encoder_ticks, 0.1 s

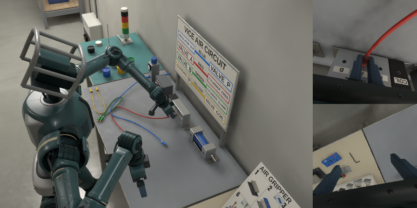R joints 148 85 -116 131 -71 105 -133, 305 -339 310, 14 0 -99, 0 100 0, 110. L joints 92 39 -117 89 61 -53 77, 588 233 53, 46 8 -88, -19 98 0, 13. Torso joints 445. Base. Camera 195 -1023 1269, 18 74 -65, 98 -22 1
3734,3016,724,3535,1236,3245,535,110,3089,2489,718,3064,2746,1440,2920,13,445,0,0,2048

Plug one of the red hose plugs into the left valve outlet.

3732,3014,722,3533,1236,3243,534,110,3083,2477,724,3026,2763,1450,2893,0,444,0,0,2048
